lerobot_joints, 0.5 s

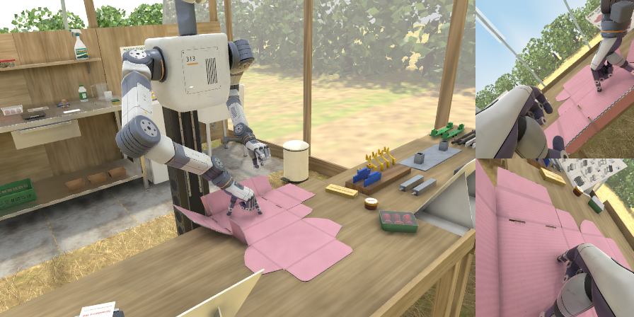R joints 60 25 -126 104 -2 -41 84, 348 -6 12, 1 1 -100, 63 77 1, 74, tips 14 -14 122, 15 105 124, 6 43 74, -10 40 66, -22 39 60. L joints -62 20 -11 123 49 14 -44, 224 181 101, 52 -11 -85, -83 17 -53, 24, tips 16 -20 106, 17 -74 107, 6 -43 74, -10 -40 66, -22 -39 60. Torso joints 861. Base. Camera 1260 -652 669, -77 53 -36, 59 81 -7
{"right_j1.pos": 60.2, "right_j2.pos": 24.7, "right_j3.pos": -126.0, "right_j4.pos": 103.7, "right_j5.pos": -2.4, "right_j6.pos": -41.5, "right_j7.pos": 83.9, "right_grip.pos": 77, "right_thumb_x.pos": 14.0, "right_thumb_y.pos": -14.3, "right_thumb_z.pos": 122.1, "right_index_x.pos": 14.6, "right_index_y.pos": 105.3, "right_index_z.pos": 123.8, "right_middle_x.pos": 6.0, "right_middle_y.pos": 43.5, "right_middle_z.pos": 74.4, "right_ring_x.pos": -9.7, "right_ring_y.pos": 40.0, "right_ring_z.pos": 66.1, "right_little_x.pos": -21.5, "right_little_y.pos": 39.1, "right_little_z.pos": 59.5, "left_j1.pos": -61.7, "left_j2.pos": 20.1, "left_j3.pos": -10.9, "left_j4.pos": 122.7, "left_j5.pos": 48.6, "left_j6.pos": 14.1, "left_j7.pos": -44.0, "left_grip.pos": 25, "left_thumb_x.pos": 16.1, "left_thumb_y.pos": -19.7, "left_thumb_z.pos": 106.1, "left_index_x.pos": 16.5, "left_index_y.pos": -74.0, "left_index_z.pos": 107.3, "left_middle_x.pos": 5.7, "left_middle_y.pos": -43.2, "left_middle_z.pos": 74.1, "left_ring_x.pos": -9.8, "left_ring_y.pos": -39.8, "left_ring_z.pos": 66.3, "left_little_x.pos": -21.5, "left_little_y.pos": -39.2, "left_little_z.pos": 59.9, "t1.pos": 860.8, "forward.pos": 0.0, "left.pos": 0.0, "turn_left.pos": 0.0}

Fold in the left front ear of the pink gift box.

{"right_j1.pos": 59.0, "right_j2.pos": 24.6, "right_j3.pos": -125.9, "right_j4.pos": 102.1, "right_j5.pos": -3.6, "right_j6.pos": -40.5, "right_j7.pos": 84.4, "right_grip.pos": 61, "right_thumb_x.pos": 19.3, "right_thumb_y.pos": -5.3, "right_thumb_z.pos": 125.1, "right_index_x.pos": 18.1, "right_index_y.pos": 107.2, "right_index_z.pos": 123.1, "right_middle_x.pos": 6.0, "right_middle_y.pos": 43.5, "right_middle_z.pos": 74.5, "right_ring_x.pos": -9.7, "right_ring_y.pos": 40.1, "right_ring_z.pos": 66.2, "right_little_x.pos": -20.5, "right_little_y.pos": 39.1, "right_little_z.pos": 59.6, "left_j1.pos": -58.2, "left_j2.pos": 21.8, "left_j3.pos": -13.2, "left_j4.pos": 117.2, "left_j5.pos": 48.0, "left_j6.pos": 17.5, "left_j7.pos": -41.7, "left_grip.pos": 25, "left_thumb_x.pos": 16.0, "left_thumb_y.pos": -19.5, "left_thumb_z.pos": 106.2, "left_index_x.pos": 16.4, "left_index_y.pos": -73.9, "left_index_z.pos": 107.3, "left_middle_x.pos": 5.6, "left_middle_y.pos": -43.2, "left_middle_z.pos": 74.2, "left_ring_x.pos": -9.8, "left_ring_y.pos": -39.7, "left_ring_z.pos": 66.2, "left_little_x.pos": -21.4, "left_little_y.pos": -39.2, "left_little_z.pos": 59.9, "t1.pos": 859.9, "forward.pos": 0.0, "left.pos": 0.0, "turn_left.pos": 0.0}
